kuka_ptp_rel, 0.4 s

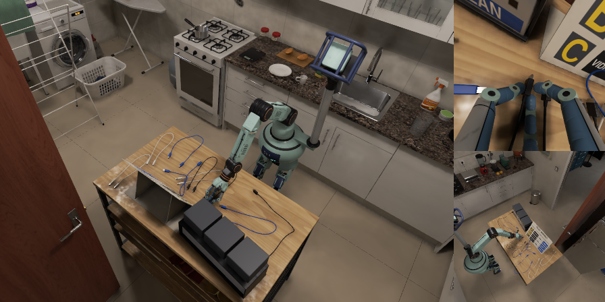R joints 2 43 103 16 -15 78, 649 -48 18, 67 -10 -74, -14 -99 1, 15, tips 0 -17 147, 15 8 147, -10 8 145. Torso joints 291. Base. Camera 1502 633 1574, -57 -40 -72, -62 78 6

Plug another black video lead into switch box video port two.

PTP_REL {A1 0.06, A2 0.66, A3 -0.40, A4 -0.43, A5 -0.22, A6 0.40}
GRIP(0.0)
SET_thumb({thumb_x 0.0, thumb_y 8.8, thumb_z -5.6})
SET_index({index_x -10.1, index_y -5.3, index_z -6.7})
SET_middle({middle_x 8.9, middle_y -5.7, middle_z -5.8})
